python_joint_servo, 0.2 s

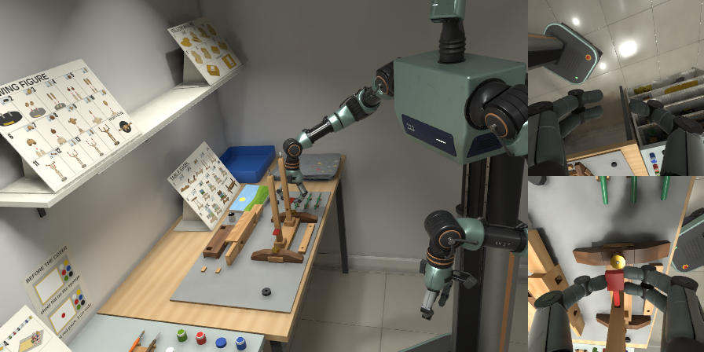R joints -17 59 84 67 -61 -153, 377 -551 103, 16 7 -98, -81 59 -9, 18, tips 0 -19 130, 12 16 131, -12 16 131. L joints -21 24 133 25 -104 -129, 306 279 179, 7 -4 -100, 83 55 3, 32, tips 0 25 130, 12 -24 131, -12 -24 131. Torso joints 874. Base. Camera 843 981 992, -21 -88 -42, -94 30 -15
right.servo_j([-0.295, 1.029, 1.460, 1.165, -1.066, -2.665])
right.gripper.move(0.018)
right.move_thumb(0.000, -0.019, 0.130)
right.move_index(0.012, 0.016, 0.131)
right.move_middle(-0.012, 0.016, 0.131)
left.servo_j([-0.375, 0.423, 2.321, 0.436, -1.811, -2.249])
left.gripper.move(0.032)
left.move_thumb(0.000, 0.025, 0.130)
left.move_index(0.012, -0.024, 0.131)
left.move_middle(-0.012, -0.024, 0.131)
torso.move(0.874)
base.move(0.000, 0.000, 0.000)

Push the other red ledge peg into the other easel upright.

right.servo_j([-0.225, 0.987, 1.421, 1.122, -1.167, -2.683])
right.gripper.move(0.002)
right.move_thumb(0.000, -0.013, 0.127)
right.move_index(0.012, 0.010, 0.128)
right.move_middle(-0.012, 0.011, 0.128)
left.move_thumb(0.000, 0.026, 0.130)
